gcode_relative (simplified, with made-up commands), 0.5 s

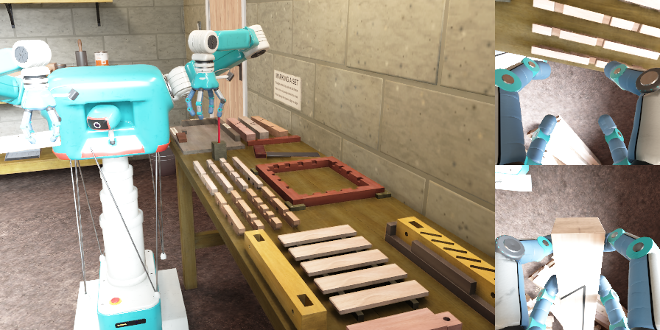R 532 -158 199, 5 -1 -100, 77 -64 4, 51, tips 0 -32 122, 32 0 122, 0 33 123, -32 0 123. L 407 299 207, 1 -1 -100, 50 87 0, 71, tips 0 42 124, 42 0 123, 0 -42 123, -42 0 123. Base. Camera 1835 64 508, -92 24 -31, 25 97 -2

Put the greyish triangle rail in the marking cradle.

T1 G91 G1 X0.5 Y0.0 Z-0.3 A0.0 B0.0 C0.0 S36.5
T1 M100 (thumb) 0.0 -1.3 1.3
T1 M100 (index) 0.2 0.0 1.1
T1 M100 (middle) 0.0 -0.8 -1.2
T2 G91 G1 X0.4 Y0.0 Z-0.1 A0.0 B0.0 C0.0 S71.0
M100 (base) -29.6 1.7 -2.1
